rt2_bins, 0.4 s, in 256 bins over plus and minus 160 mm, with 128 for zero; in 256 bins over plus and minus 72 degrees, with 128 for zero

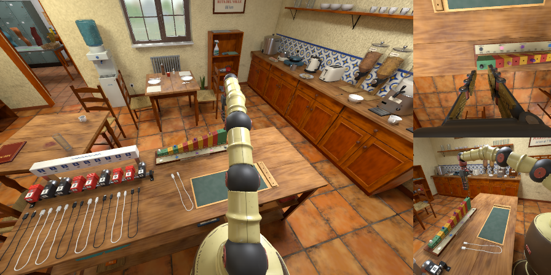R 668 -532 299, 0 1 -100, 40 92 1, 30. Base. Camera 45 133 947, 57 -45 -69, -61 -79 0

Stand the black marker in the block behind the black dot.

1 128 128 128 128 128 128 198 128 128 128
